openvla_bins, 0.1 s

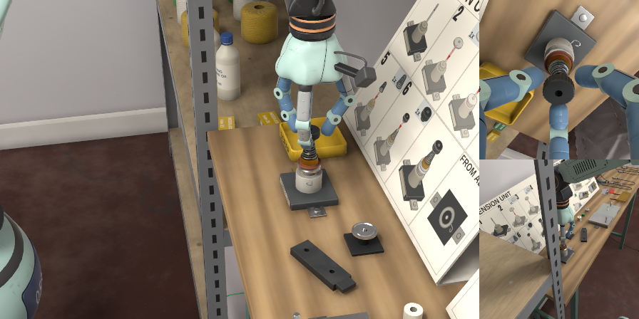R 98 -42 1116, 3 83 56, -97 17 -19, 33, tips 0 -24 146, 21 12 147, -21 12 147. Camera 703, -3 -83 -56

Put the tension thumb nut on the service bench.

128 128 128 128 128 128 42 128 130 128 126 127 128 130 127 128
